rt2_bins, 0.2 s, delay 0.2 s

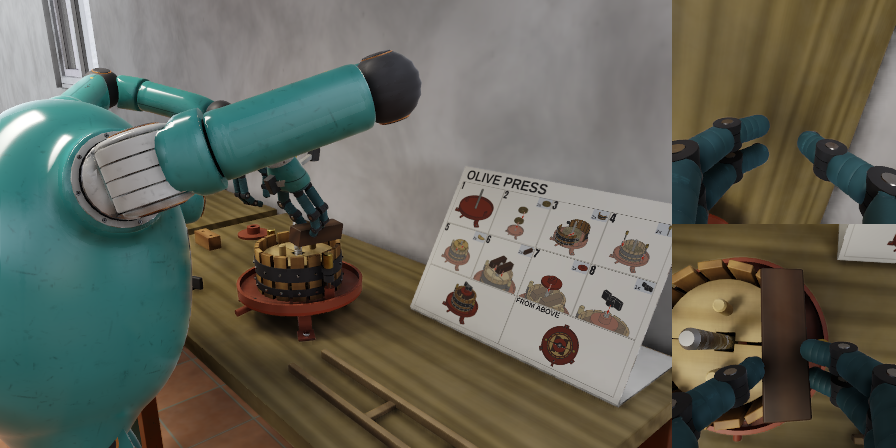R 387 -69 1009, 40 4 -92, 10 -99 0, 25, tips 0 -21 144, 12 19 146, -12 22 147. L 497 303 974, 41 5 -91, 90 18 41, 20, tips 0 18 146, 12 -18 146, -12 -18 147. Base. Camera -212 -948 1338, 58 76 -30, 79 -61 -3

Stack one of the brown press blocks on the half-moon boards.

0 127 130 127 128 128 126 235 128 128 128 128 128 128 128 128 128 128 128 128 128 128 128 215 128 128 128 128 128 128 128 128 128 128 128 128
